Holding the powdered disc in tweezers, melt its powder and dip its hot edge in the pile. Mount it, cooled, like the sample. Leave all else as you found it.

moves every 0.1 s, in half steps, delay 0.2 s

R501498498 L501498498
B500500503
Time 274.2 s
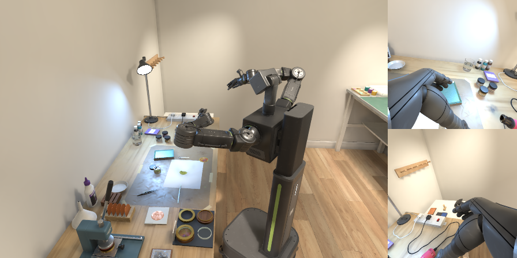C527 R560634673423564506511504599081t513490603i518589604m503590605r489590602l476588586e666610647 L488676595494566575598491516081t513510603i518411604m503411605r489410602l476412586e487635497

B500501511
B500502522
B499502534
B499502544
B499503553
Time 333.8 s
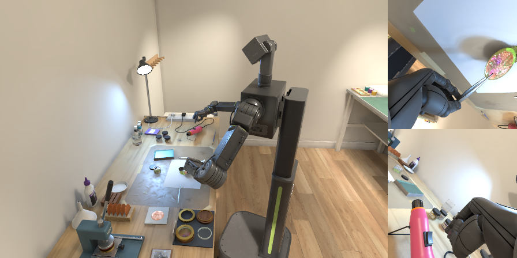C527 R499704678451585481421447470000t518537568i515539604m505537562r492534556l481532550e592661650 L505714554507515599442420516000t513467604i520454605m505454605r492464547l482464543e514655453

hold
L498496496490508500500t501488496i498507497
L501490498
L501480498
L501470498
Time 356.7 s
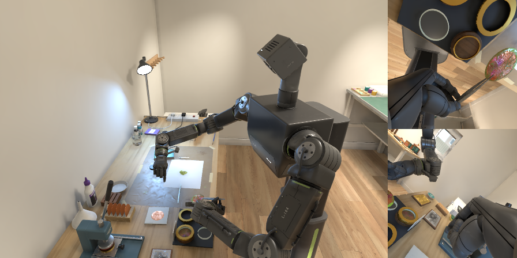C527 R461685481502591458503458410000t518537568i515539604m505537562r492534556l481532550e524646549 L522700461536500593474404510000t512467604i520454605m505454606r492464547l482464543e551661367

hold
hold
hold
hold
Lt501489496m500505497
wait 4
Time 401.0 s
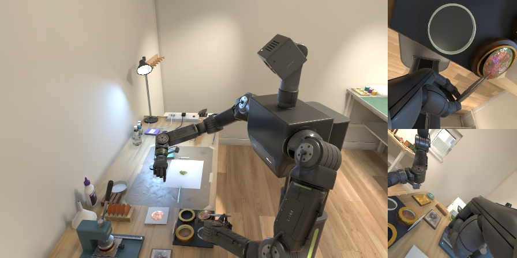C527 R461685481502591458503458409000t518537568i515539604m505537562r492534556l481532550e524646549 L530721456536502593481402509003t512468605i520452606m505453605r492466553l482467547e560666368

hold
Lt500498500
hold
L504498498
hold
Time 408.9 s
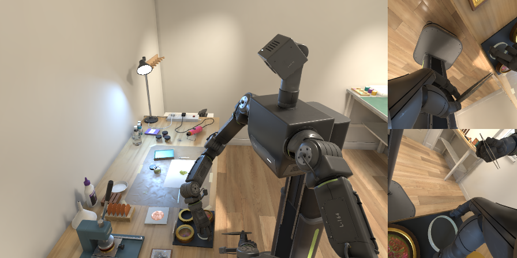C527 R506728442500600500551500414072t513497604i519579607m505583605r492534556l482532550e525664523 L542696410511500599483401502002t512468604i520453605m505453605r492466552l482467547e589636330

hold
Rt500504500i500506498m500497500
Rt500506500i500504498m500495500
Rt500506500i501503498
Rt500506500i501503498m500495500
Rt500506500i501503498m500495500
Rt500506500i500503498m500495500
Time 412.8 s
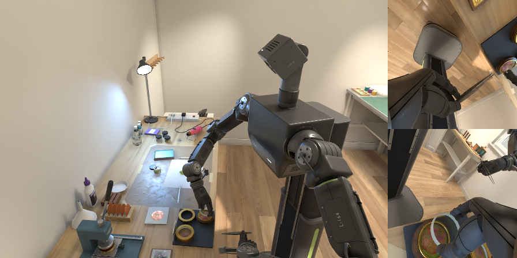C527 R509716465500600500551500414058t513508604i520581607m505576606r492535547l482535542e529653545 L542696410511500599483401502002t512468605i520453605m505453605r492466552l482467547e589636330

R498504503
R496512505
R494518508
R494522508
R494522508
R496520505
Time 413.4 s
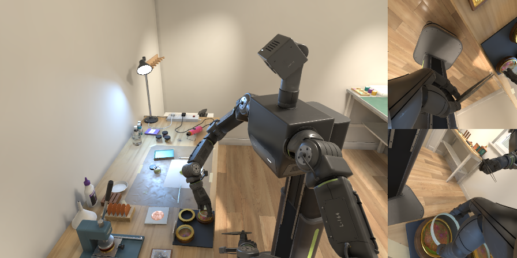C527 R508719466500600500551500414058t513508604i520581607m505576606r492535547l482535542e529654545 L542696410511500599483401502002t512468605i520453605m505453605r492466552l482467547e589636330

R500516503
R502514501
R502512501
R502508501
R502506501
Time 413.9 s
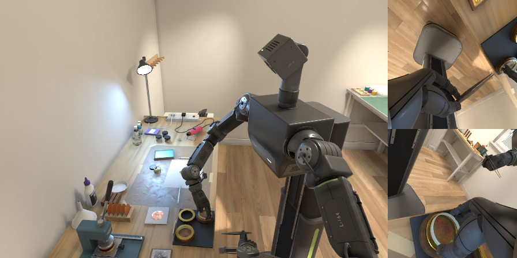C527 R507724466500600500551500414058t513508604i520581607m505576606r492535547l482535542e530655544 L542696410511500599483401502002t512468605i520453605m505453605r492466552l482467547e589636330

R503504500
hold
hold
R502500501
hold
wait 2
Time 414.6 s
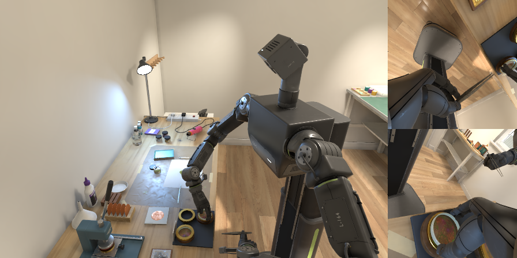C527 R507725466500600500551500414058t513508604i520581607m505576606r492535547l482535542e530655543 L542696410511500599483401502002t512468605i520453605m505453605r492466552l482467547e589636330

Rt500506500m500494499r500501500
Rt500502500m500498500
Rt500499500m500501500r500499500
Rt500499500i500502500m500501500r500499500
Rt500498500m500502500
Rt500498500m500502500
Rt500489500i500504499m500507500r500500501l500499503
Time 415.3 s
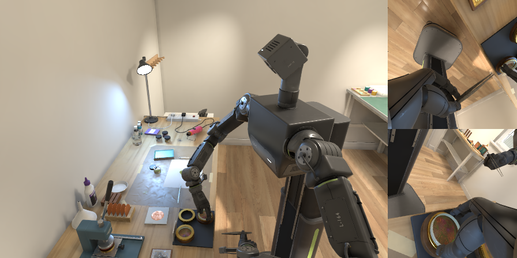C527 R507725466500600500551500414060t513507604i520581607m505578606r492535547l482535542e530655543 L542696410511500599483401502002t512468605i520453605m505453605r492466552l482467547e589636330

Rt500483499i500506498m500511500r500499505
Ri500506498r500499504l501498505
Ri500505499l500499502
Rr500500504l501498503
Ri500504499
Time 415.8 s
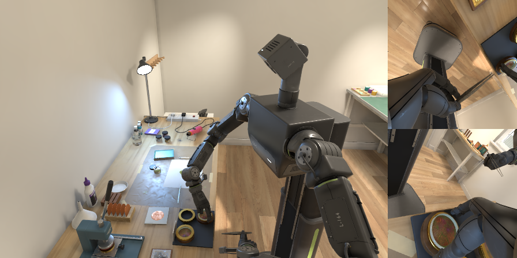C527 R507725466500600500551500414081t513490603i519584606m505589606r492534551l482534546e530655543 L542696410511500599483401502002t512468605i520453605m505453605r492466552l482467547e589636330

Rr499500503l501499502
hold
Rr500500501l500500501
Rr500500501
R502498501l500501501
R502492501
R502482501
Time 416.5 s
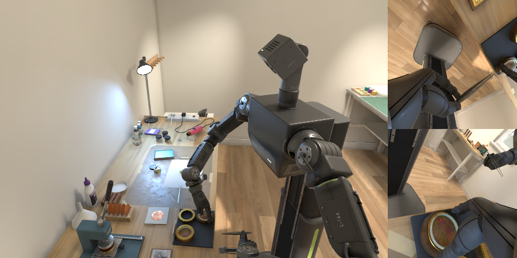C527 R507724466500600500551500414081t513489603i520588605m505589606r492534555l482532550e530655543 L542696410511500599483401502002t512468605i520453605m505453605r492466552l482467547e589636330

R497468500
R489456501500498500500
R466452501
R443454504500496500500
R424468503500496500500
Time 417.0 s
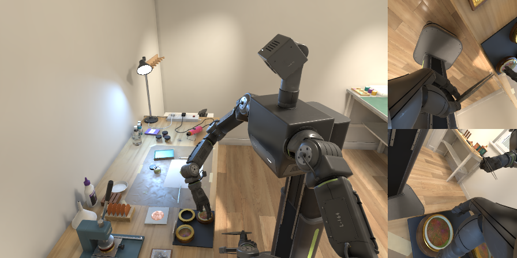C527 R505717466500600500551500414081t513489603i520588605m505589606r492534555l482533550e528653545 L542696410511500599483401502002t512468605i520453605m505453605r492466552l482467547e589636330

R416480503500496500500
R425486502500496500500
R443486501e462486478
R468490502e473484489
hold
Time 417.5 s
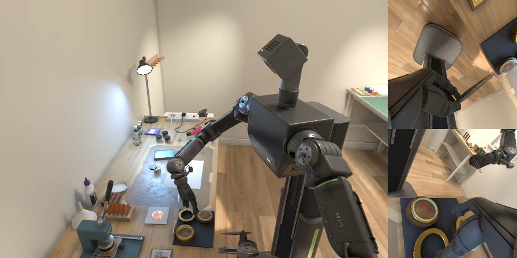C527 R488712467500600500554500416081t513489603i520588605m505589606r492534555l482533550e520651539 L542696410511500599483401502002t512468605i520453605m505453605r492466552l482467547e589636330

R499498502
hold
hold
R502514501
R500532503
R500548503
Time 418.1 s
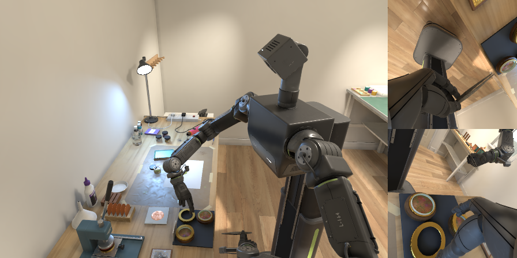C527 R486712467500600500554500416081t513489603i520588605m505589606r492534555l482533550e518650539 L542696410511500599483401502002t512468605i520453605m505453605r492466552l482467547e589636330

R500556503
R500556503
R500552503
R500538503
R502524501
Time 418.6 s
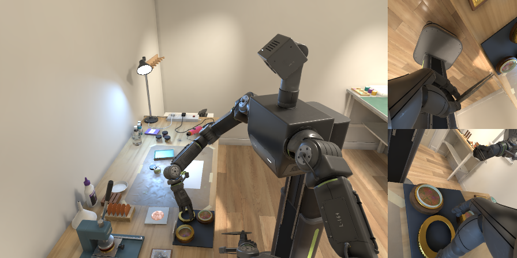C527 R486724467500600500554500416081t513489603i520588605m505589606r492534555l482533550e519654534 L542696410511501599483401502002t512468605i520453605m505453605r492466552l482467547e589636330

R502516501
R502512501
hold
hold
R502500501
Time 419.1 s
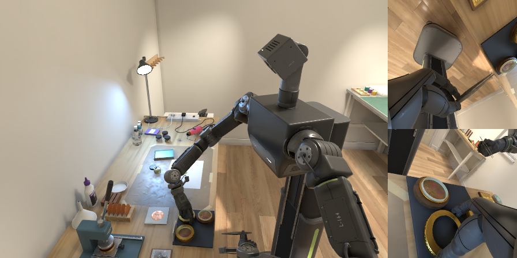C527 R486729468500600500554500416081t513489603i520588605m505589606r492534555l482533550e520656532 L542696410511500599483401502002t512468605i520453605m505453605r492466552l482467547e589636330

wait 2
Rt500505502i500495501m500495500
Ri500495501
Ri500496500
Ri501503499m500496500
Rm500496500
Rm500496500
Rm500496499
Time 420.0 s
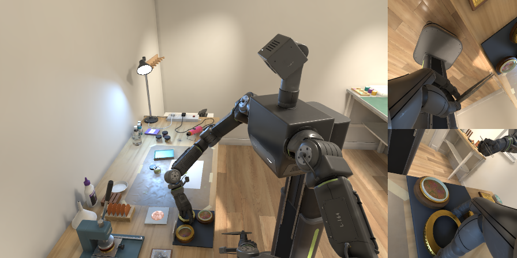C527 R486729468500600500554500416079t513492604i520585606m505582606r492534555l482533550e520656532 L542696410511500599483401502002t512468605i520453605m505453605r492466552l482467547e589636330

Rt500507502i500499500m500498500
Rt500516503i499495501m500494500r500500498l500500498
Rt500526503i499491502m500490500
Rt501527503m500489500r500500497l501500498
Rt501526502i500491502l501500498
Rr500500498
Rr500500498l500500498
Rm500489500r500500498l500500498
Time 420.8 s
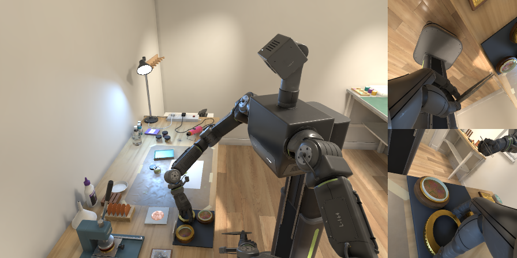C527 R486728468500600500554500416075t512495605i520583606m505581605r492534551l482533546e520655532 L542696410511500599483401502002t512468605i520453605m505453605r492466552l482467547e589636330

hold
Ri499491502r500500498l500501498
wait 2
R504482501500496500500r500501498l500501499
R510464500500492500500
R521444499500488500500
R535434497500484500500
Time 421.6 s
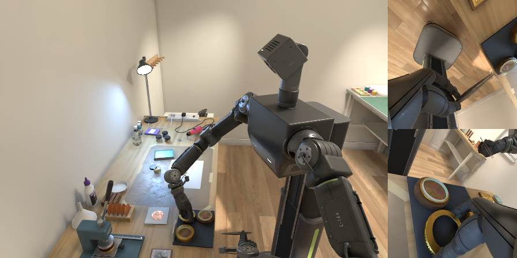C527 R486726468500600500556500417074t513496605i520583606m504582606r492534548l482535543e519655534 L542696410511500599483401502002t512468605i520453605m505453605r492466552l482467547e589636330

R554440496500482500500
R568454495500480500500t501510498i500495499m500495499r500501499
R576474494498478499500t499490499i501504498m501499500r500501501l500500501e499482524
R557488496498484499500t499511498i501509497m501495500r500499508l500498507
Rt499507499i501506498m501495500
